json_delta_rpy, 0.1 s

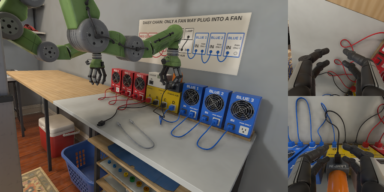R 613 -230 191, 7 -1 -100, -3 100 -1, 34, tips 19 -25 146, 18 25 146, -18 25 146, -18 -25 146. L 447 207 126, 2 -6 -100, 97 26 0, 34, tips 18 25 147, 18 -25 147, -18 -25 147, -18 25 146. Base. Camera -167 -702 344, 74 62 -26, 65 -75 9

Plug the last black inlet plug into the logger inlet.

{"right": {"position": {"x": -16.9, "y": -14.1, "z": 4.8}}, "left": {"position": {"x": -4.4, "y": -26.0, "z": -1.9}, "rotation": {"roll": 0.0, "pitch": 0.0, "yaw": -5.8}}}
